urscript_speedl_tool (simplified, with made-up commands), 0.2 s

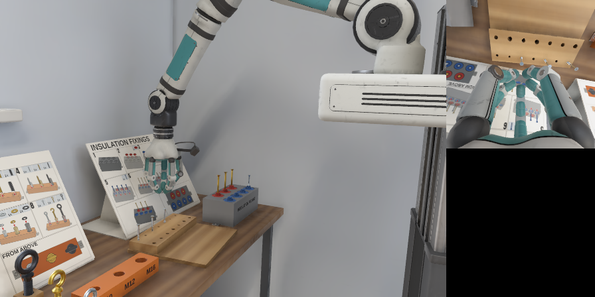R -171 292 1083, 0 100 0, -93 0 -38, 20, tips 0 -18 146, 17 -6 147, 10 14 147, -10 15 146, -17 -5 147. Base. Camera 432, 0 15 99, 100 -3 0

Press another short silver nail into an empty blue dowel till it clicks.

speedl(in_tool([0.000, 0.000, 0.000, 0.00, 0.00, 0.00]), a=5)
rq_move(224)
set_thumb([0.000, 0.000, 0.000])
set_index([0.000, 0.000, 0.000])
set_middle([0.000, 0.000, 0.000])
set_ring([0.000, 0.000, 0.000])
set_little([0.000, 0.000, 0.000])
set_base([0.000, 0.000, 0.00])
